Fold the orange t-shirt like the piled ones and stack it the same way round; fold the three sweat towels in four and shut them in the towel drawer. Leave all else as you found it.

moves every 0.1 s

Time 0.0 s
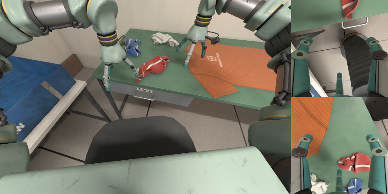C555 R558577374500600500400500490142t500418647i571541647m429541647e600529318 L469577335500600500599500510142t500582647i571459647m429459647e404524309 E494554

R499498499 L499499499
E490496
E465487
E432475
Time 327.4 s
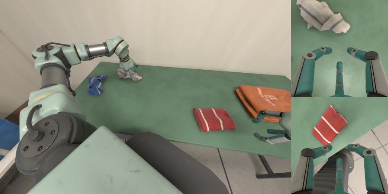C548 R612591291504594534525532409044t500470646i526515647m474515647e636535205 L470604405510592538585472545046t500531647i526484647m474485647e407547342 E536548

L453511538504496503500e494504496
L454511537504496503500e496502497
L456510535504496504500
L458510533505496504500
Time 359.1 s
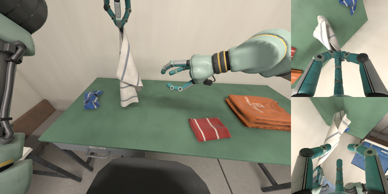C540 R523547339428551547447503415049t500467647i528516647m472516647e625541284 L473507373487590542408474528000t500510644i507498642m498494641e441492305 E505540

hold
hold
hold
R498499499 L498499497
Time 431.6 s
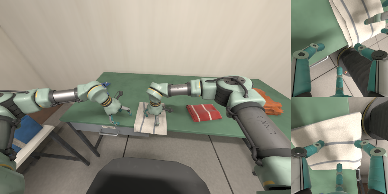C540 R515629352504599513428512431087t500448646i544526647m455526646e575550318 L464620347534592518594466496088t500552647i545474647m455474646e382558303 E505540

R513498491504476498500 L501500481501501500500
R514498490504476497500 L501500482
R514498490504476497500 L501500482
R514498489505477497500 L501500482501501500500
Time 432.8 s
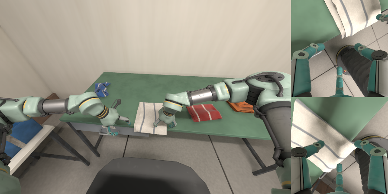C540 R528628343496596528501528404087t500448646i544526647m455526646e593543311 L464622332536591519593465493088t500552647i545474647m455474646e377560298 E505540

R516498489505477497500 L503501487501501500500
R515498489505477497500 L502501488
R515499489504477498500 L502502488
R514499489504477498500 L503502488
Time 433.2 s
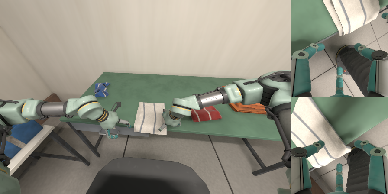C540 R533629340491594532527533409087t500448646i544526647m455526646e599541308 L465623328536591520593465492088t500552647i545474647m455474646e377561297 E505540

R514499490504476497500 L503502489
R514499490504476497500 L503502490501501500500
R514499490504477497500 L503502490
R513499490505477497500e517494487 L503503491
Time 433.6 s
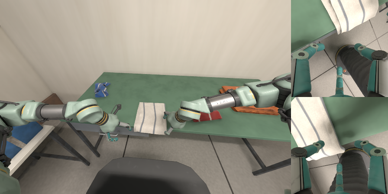C540 R537629337486593533551535422087t500448646i544526647m455526646e606540303 L466624325536591520593465491088t500552647i545474647m455474646e377562297 E505540

R512498491505477497500 L503503491
R511499491505476497500e516498487 L504503492501501500500
R511499492504477498500e520504485 L504502492
R510499492504477498500e520509485 L504502493
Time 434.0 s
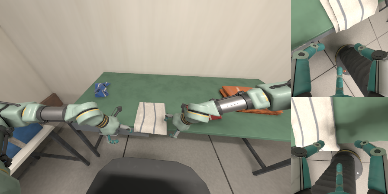C540 R541628334480592533571537440087t500448646i544526647m455526646e611538299 L467625323536591520593465490088t500552647i545474647m455474646e377563298 E505540

R509499493504477497500e521512485 L504502493
R508499493505476497500e518511486 L504503494501501500500
R507499494505476497500e516508487 L504503495
R506499494504476497500e512505489 L504504496
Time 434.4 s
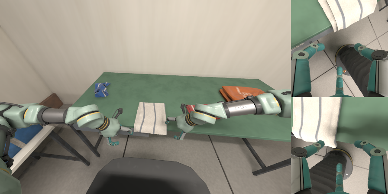C540 R543628332474591532585537463087t500448646i544526647m455526646e617542294 L468626321536591521593465489088t500552647i545474647m455474646e378564298 E505540

R505499496504477497500e511505490 L504504496
R503499496504477498500e509505492 L504504496501501500500e504501505
R502499497505477498500e507504493 L504503497502501500500
R500500497508481499500 L504504497505504498500
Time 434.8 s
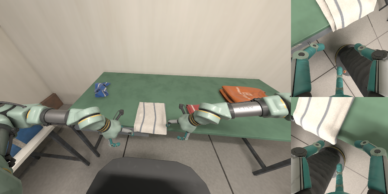C540 R544628331469591528593536488087t500448646i544526647m455526646e621543291 L469628320536591521593465488088t500552647i545474647m455474646e379564299 E505540

R499503497510485501500 L505507497508506496500
R496507497512488503500 L505510497511509495500
R494511497513489504500 L507512497512510494500
R492514498514490504500e511535491 L508515497513510494500
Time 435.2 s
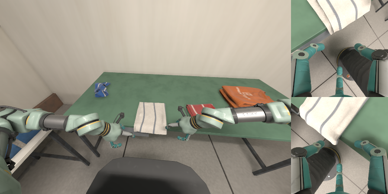C540 R543630331462586534592538508087t500448646i544526647m455526646e624548288 L471630320543586527590463476088t500552647i545474647m455474646e377568297 E505540

R491517498514490504500e509538490 L509517497513510493500e497514491
R490518498514490504500e508541489 L509518497513510493500e495521487
R490519498513490504500e507542488 L510518497512511494500e495530483
R490518498513490504500e506541486 L509516497512510494500e494543473
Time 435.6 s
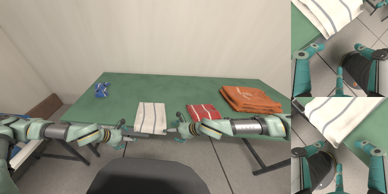C540 R540636331454579541589539524087t500448646i544526647m455526646e627561285 L474637319552578533583461461088t500552647i545474647m455474646e375575293 E505540

R491516499513490504500e505539485 L508514498512510494500e494548466
R493513499513491504500e505536483 L505512498512509494500e494545463
R495511499513491504500e505533481 L503511498512509494500e494536465
R496507499510493503500e504525485 L501507499510507496500e496523475
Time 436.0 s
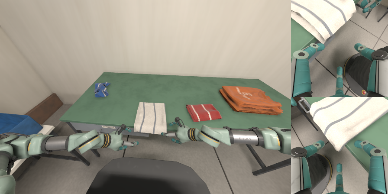C540 R537641331446570547584538539087t500448646i544526647m455526646e629573279 L477641319561570537576462447088t500552647i545474647m455474646e373590282 E505540

R498504499506495502500
hold
hold
hold
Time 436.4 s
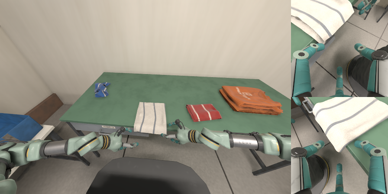C540 R536642331443567548581537545087t500448646i544526647m455526646e629576277 L477642319564567538573463442088t500552647i545474647m455474646e373592278 E505540

hold
hold
hold
R499499499
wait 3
Rt500499500i502501500m499501500 L502499503t500502500i502499500m498499500
Rt500495500i504503500m496503500e499504499 L503499508500501499500t500505500i504497500m496497500
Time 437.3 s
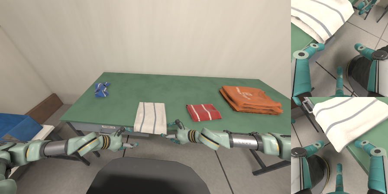C540 R536642331443567548581538545087t500448646i545526647m455526646e629576277 L477642320564567538573463442089t500552647i545474647m455474646e373592278 E505540

R499499499 L504499513i504498500
R499499500 L504499516
Re499507498 L504499518
R499499501i501500500 L505500520
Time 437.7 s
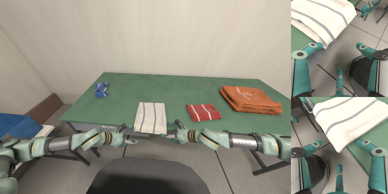C540 R536642332443567548581537545096t500444646i548528647m452528646e629578276 L479642325565567537572463442097t500556647i549472647m451472646e374592281 E505540

L506500521
R500499501e499506498 L506499521
R500499501e499506498 L506499521
R499499501e498508498 L506499520
